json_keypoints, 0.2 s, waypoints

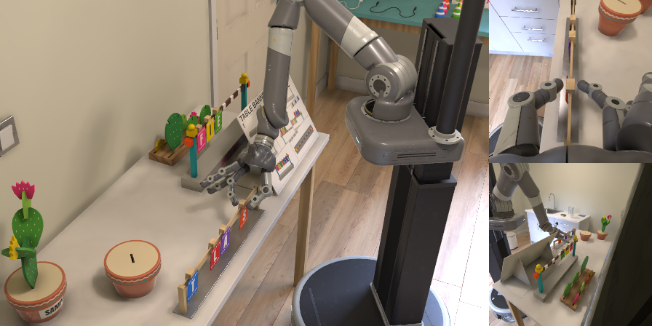R 504 126 911, 39 66 -64, 86 -51 0, 25, tips 0 -25 176, 30 124 157, 0 23 178, -30 122 159. Base. Camera 663 1531 2001, -9 -82 -56, -99 11 1
{"arm": {"points": [456.6, 46.9, 987.7, 484.4, 137.7, 911.0, 523.5, 114.4, 911.0], "thumb": [0.0, -25.4, 175.7], "index": [30.3, 124.2, 157.3], "middle": [0.0, 23.3, 178.3], "ring": [-30.3, 122.0, 159.4]}, "base": [0.0, 0.0, 0.000]}

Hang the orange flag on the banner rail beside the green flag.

{"arm": {"points": [456.3, 47.0, 988.1, 490.2, 134.2, 911.3, 517.4, 117.9, 911.4], "thumb": [0.0, -18.4, 175.7], "index": [30.3, 123.7, 157.6], "middle": [0.0, 17.4, 178.3], "ring": [-30.3, 125.0, 156.4]}, "base": [-0.1, 0.0, -0.001]}
